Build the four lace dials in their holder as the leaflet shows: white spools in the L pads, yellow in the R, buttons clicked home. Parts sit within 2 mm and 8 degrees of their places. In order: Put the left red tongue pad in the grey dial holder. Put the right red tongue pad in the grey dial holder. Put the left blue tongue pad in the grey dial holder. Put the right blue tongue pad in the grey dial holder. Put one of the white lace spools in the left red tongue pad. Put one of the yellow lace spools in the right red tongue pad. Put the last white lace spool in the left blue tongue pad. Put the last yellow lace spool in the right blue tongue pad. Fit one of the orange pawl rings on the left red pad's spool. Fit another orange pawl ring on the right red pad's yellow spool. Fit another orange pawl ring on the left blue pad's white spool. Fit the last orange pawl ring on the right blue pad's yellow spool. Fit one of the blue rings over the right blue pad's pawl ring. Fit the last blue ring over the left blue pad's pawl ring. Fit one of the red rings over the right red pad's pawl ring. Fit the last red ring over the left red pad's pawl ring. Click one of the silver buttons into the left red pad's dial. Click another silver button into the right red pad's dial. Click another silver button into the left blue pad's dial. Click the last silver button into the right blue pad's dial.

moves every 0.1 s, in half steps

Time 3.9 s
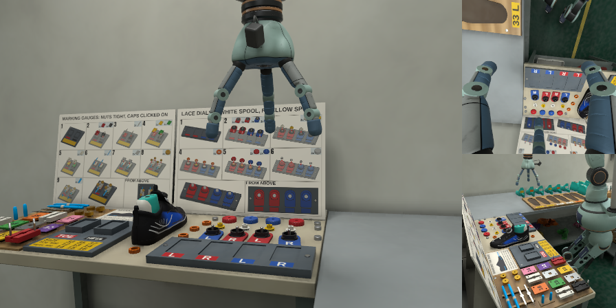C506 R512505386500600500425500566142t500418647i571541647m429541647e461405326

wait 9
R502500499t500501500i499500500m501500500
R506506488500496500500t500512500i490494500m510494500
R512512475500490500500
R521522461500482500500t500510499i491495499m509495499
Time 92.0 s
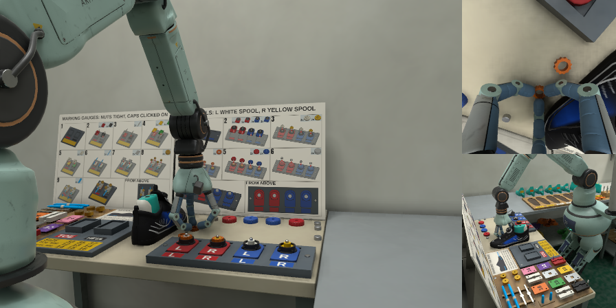C506 R475567462500600500403500525017t500484633i515508632m485508633e460439406

Rm504498497
R500496500t500503498i495498497m505498497
R500488498i494497496m505497496
R506476491t500504497m506496496
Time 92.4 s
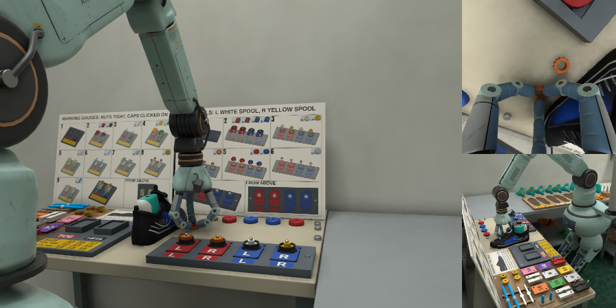C506 R475565462500600500403500525017t500484632i515508632m486509632e460438406

R520464476i493497496
R534462455
R549468431
R557474419
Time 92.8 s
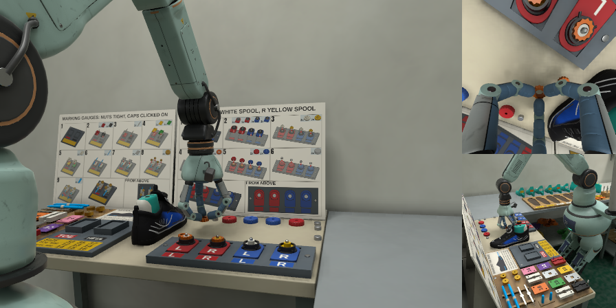C506 R484557450500600500403500525017t500484632i515508632m485509632e462430398

R562478414500500500500
R562482412
R562484414
R559488419
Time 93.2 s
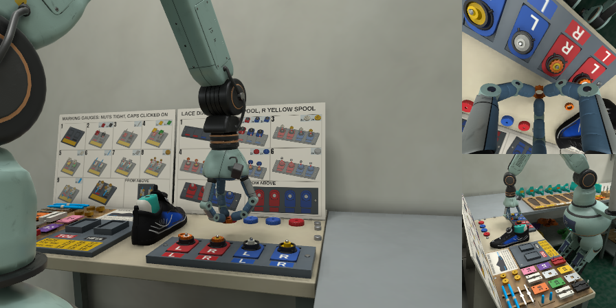C506 R496554433500600501403500525017t500484632i515508632m486509632e468422388

R556492424
R546496436
R533500453
R521508471
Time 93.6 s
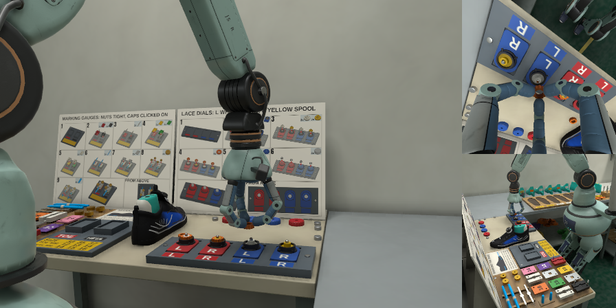C506 R507553418500600500403500525017t500484632i515508632m486509632e472419381

R508514488
R502514498
hold
hold
hold
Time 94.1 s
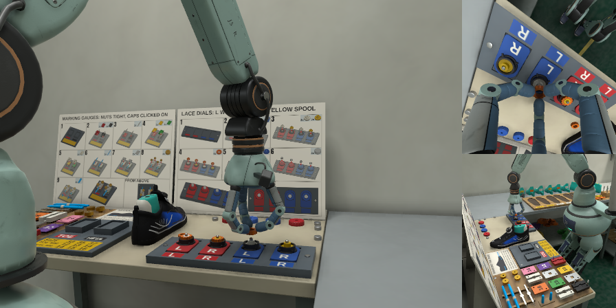C506 R507555418500600500403500525017t500484632i515508632m486509632e474420382

R500502502
R500504502
R500508500
R500510500
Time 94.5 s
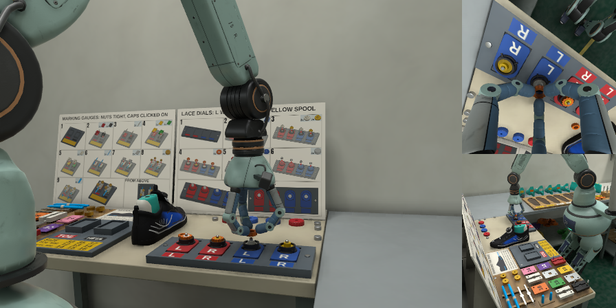C506 R507556418500600500403500525017t500484632i515508632m486509632e474421382

R500510500
R500510500
R500512500
R500510500
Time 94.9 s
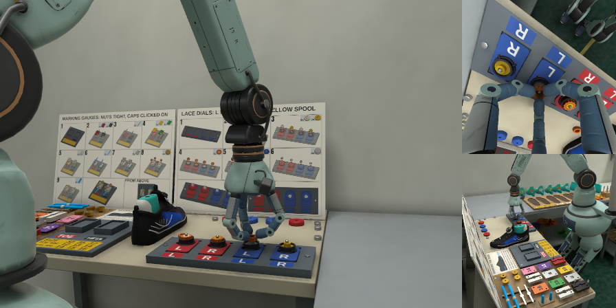C506 R507559418500600500403500525017t500484632i515508632m485508632e475422384

R500506500
R500500500
hold
hold
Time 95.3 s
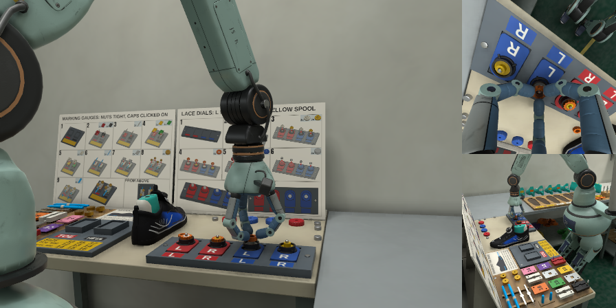C506 R507559418500600500403500525017t500484632i515508632m485508632e475422384

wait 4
R500500498
hold
R500502498
hold
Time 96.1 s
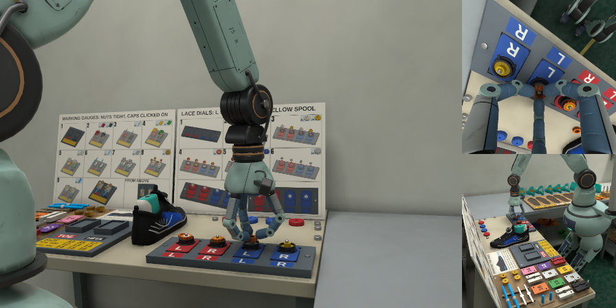C506 R507559417500600500403500525017t500484632i515508632m485508632e475422384

R500504500
R500506502
R500508502m505495496
R500508500
